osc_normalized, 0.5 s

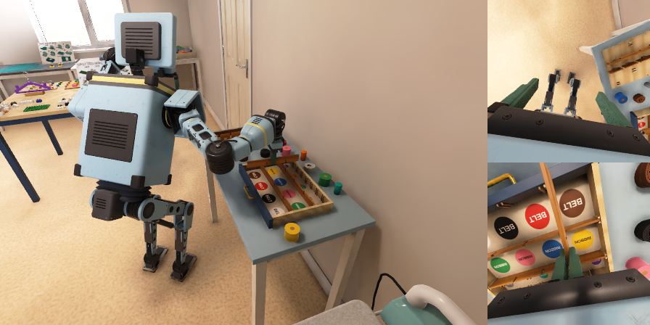R 131 -641 89, 0 0 -100, 87 50 0, 4. L 366 16 303, 0 0 -100, 0 -100 0, 110. Base. Camera -846 -826 720, 80 27 -54, 31 -95 -2

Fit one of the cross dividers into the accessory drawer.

[-0.031, -0.030, -0.112, 0.011, 0.001, 0.100, 1.00, 0.000, 0.000, 0.000, 0.000, 0.000, 0.000, -1.00, 0.000, 0.000, 0.000]
